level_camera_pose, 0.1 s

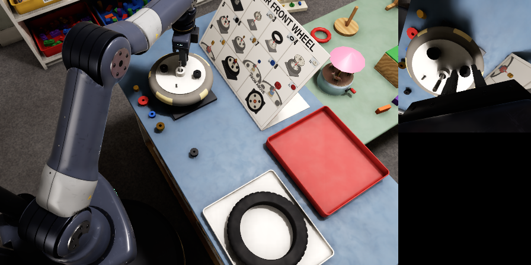R -44 737 673, -1 100 -1, 13 1 99, 34. Base. Camera 843, 0 88 47, 100 0 0
R489684418499600499513501599034 B500500500

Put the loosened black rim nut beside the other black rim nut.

R489684418499600499543501590000
